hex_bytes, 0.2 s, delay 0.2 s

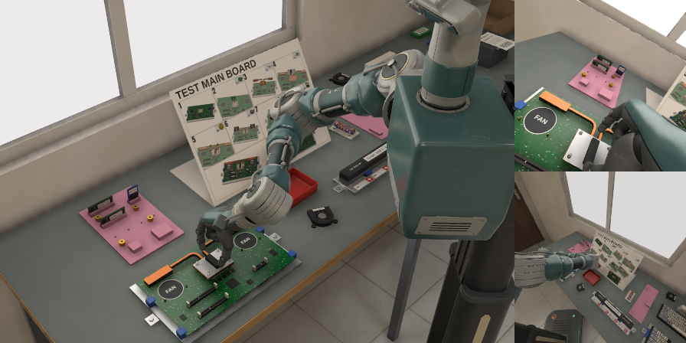R -97 939 893, -18 98 -13, -69 -3 72, 30, tips 16 16 124, 16 78 126, 6 44 64, -10 42 57, -22 41 52. Base. Camera 1802, 0 63 78, 100 0 0

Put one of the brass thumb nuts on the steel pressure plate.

878A2B7E17148105F2B128008008008008008008007FB82B801801816800800800800800800
